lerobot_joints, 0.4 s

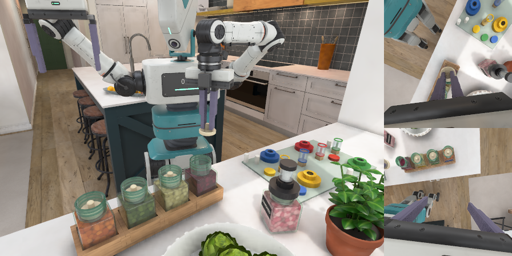R joints -5 136 35 80 -43 115 -162, 343 -375 409, 0 0 -100, 0 -100 0, 128. L joints 127 6 -105 75 -52 91 26, 443 -10 238, 0 0 -100, 62 78 0, 15. Torso joints 391. Base. Camera 1053 -223 500, -89 24 -39, 26 97 0
{"right_j1.pos": -5.5, "right_j2.pos": 136.5, "right_j3.pos": 34.5, "right_j4.pos": 80.1, "right_j5.pos": -43.2, "right_j6.pos": 115.5, "right_j7.pos": -161.5, "right_grip.pos": 100, "left_j1.pos": 127.2, "left_j2.pos": 6.0, "left_j3.pos": -104.8, "left_j4.pos": 75.0, "left_j5.pos": -51.8, "left_j6.pos": 90.8, "left_j7.pos": 25.8, "left_grip.pos": 11, "t1.pos": 390.8, "forward.pos": 0.0, "left.pos": 0.0, "turn_left.pos": 0.0}

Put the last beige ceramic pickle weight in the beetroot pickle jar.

{"right_j1.pos": -5.4, "right_j2.pos": 136.5, "right_j3.pos": 34.6, "right_j4.pos": 80.2, "right_j5.pos": -43.1, "right_j6.pos": 115.5, "right_j7.pos": -161.4, "right_grip.pos": 100, "left_j1.pos": 120.2, "left_j2.pos": -1.0, "left_j3.pos": -107.4, "left_j4.pos": 65.9, "left_j5.pos": -55.3, "left_j6.pos": 87.7, "left_j7.pos": 22.9, "left_grip.pos": 8, "t1.pos": 390.8, "forward.pos": 0.0, "left.pos": 0.1, "turn_left.pos": 0.0}
